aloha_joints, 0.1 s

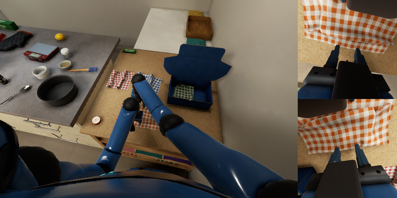R joints -35 44 45 3 -92 -141, 550 121 55, -9 0 -100, 7 100 0, 44. L joints -14 -1 112 -1 -107 10, 429 130 55, 7 0 -100, -7 -100 0, 45. Torso joints 697. Base. Head 7 56. Camera 101 8 810, 55 7 -83, 12 -99 0
[-0.249, -0.009, 1.948, -0.014, -1.869, 0.177, 0.48, -0.602, 0.761, 0.784, 0.052, -1.614, -2.469, 0.47, 0.697, 0.000, 0.000, 0.000, 0.120, 0.979]

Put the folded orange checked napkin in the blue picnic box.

[-0.249, -0.010, 1.942, -0.014, -1.861, 0.176, 0.48, -0.603, 0.765, 0.765, 0.052, -1.599, -2.469, 0.47, 0.697, 0.000, 0.000, 0.000, 0.120, 0.979]
